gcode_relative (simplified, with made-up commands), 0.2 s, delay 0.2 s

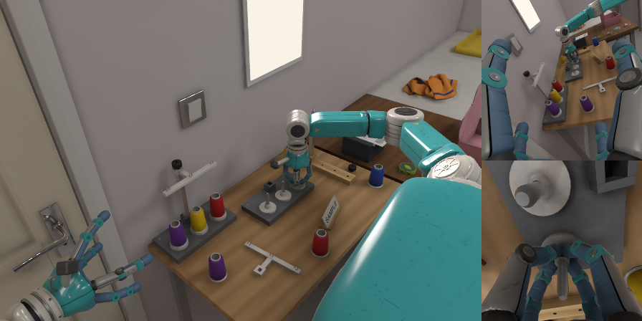R 494 -405 41, 0 -4 -100, 43 -90 4, 11, tips 0 -10 122, 10 0 123, 0 15 123, -14 0 122. L 462 245 325, 5 -99 -11, -94 -9 33, 126, tips 0 73 123, 73 0 123, 0 -73 123, -73 0 123. Base. Camera 5 450 821, 53 -62 -58, -79 -61 -5

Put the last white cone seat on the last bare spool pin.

T1 G91 G1 X0.0 Y0.0 Z0.4 A0.0 B0.0 C0.0 S12.0
T1 M100 (thumb) 0.5 -7.2 3.1
T1 M100 (index) 10.7 -0.5 4.7
T1 M100 (middle) 1.5 12.7 5.2
T1 M100 (ring) -11.7 -0.5 5.1
